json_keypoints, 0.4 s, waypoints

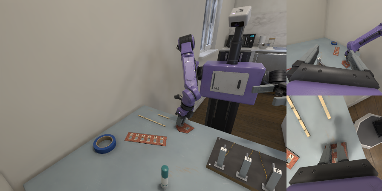R 459 -201 21, -9 -24 -97, -94 35 0, 21. L 512 120 289, 48 -87 -7, -88 -48 -1, 94. Camera 1126 -15 514, -76 -50 -41, -53 84 -5
{"right": {"points": [470.2, -172.0, 136.7, 478.3, -208.3, 20.9, 440.3, -194.1, 20.9]}, "left": {"points": [454.2, 224.6, 297.1, 461.7, 92.3, 288.4, 561.7, 147.0, 289.0]}}

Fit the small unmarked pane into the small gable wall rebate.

{"right": {"points": [476.3, -183.9, 135.8, 484.5, -220.2, 20.0, 446.5, -206.0, 19.9]}, "left": {"points": [453.9, 224.4, 297.3, 461.4, 92.1, 288.5, 561.4, 146.8, 289.2]}}
